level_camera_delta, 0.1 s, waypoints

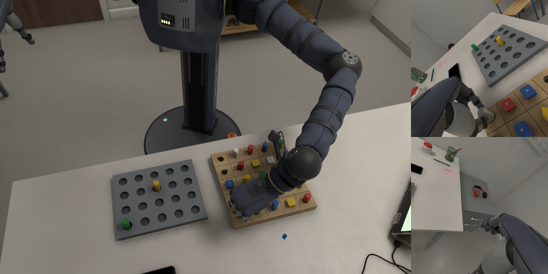R -472 463 638, 0 100 0, -30 0 -96, 96, tips 15 -12 123, 21 106 124, 4 106 125, -13 107 122, -28 104 102. L 101 718 342, -3 100 -1, 97 4 24, 5, tips 15 -33 124, 16 -60 125, 7 -46 63, -10 -42 56, -22 -42 51. Camera 1526, 1 78 63, 100 -1 0

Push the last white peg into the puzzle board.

R500500500 L500506499500500500495t501486496i502512495m500500500r500501501l500500500
